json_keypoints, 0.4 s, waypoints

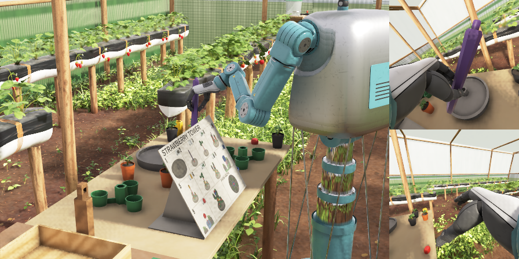R 414 -204 1051, 34 69 -64, 93 -18 31, 96, tips 15 -12 123, 21 106 124, 4 106 125. L 519 295 964, 33 13 -94, -39 -88 -26, 20, tips 16 -29 125, 21 -64 125, 4 -63 125. Base. Camera -1128 1547 1520, 76 -58 -30, -60 -80 0
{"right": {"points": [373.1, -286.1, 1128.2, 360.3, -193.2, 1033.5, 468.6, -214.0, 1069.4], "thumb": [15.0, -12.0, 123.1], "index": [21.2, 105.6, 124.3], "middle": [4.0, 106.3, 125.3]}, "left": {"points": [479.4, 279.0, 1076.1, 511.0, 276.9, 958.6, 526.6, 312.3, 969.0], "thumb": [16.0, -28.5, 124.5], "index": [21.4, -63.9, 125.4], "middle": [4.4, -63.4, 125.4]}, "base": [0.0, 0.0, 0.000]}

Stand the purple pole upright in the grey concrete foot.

{"right": {"points": [373.1, -286.4, 1128.4, 360.3, -193.5, 1033.7, 468.6, -214.3, 1069.7]}, "left": {"points": [479.7, 321.3, 1077.1, 534.3, 333.4, 970.2, 533.6, 358.4, 975.7], "thumb": [17.4, -41.8, 121.3], "index": [21.0, -55.9, 123.1], "middle": [4.5, -57.9, 123.5]}}
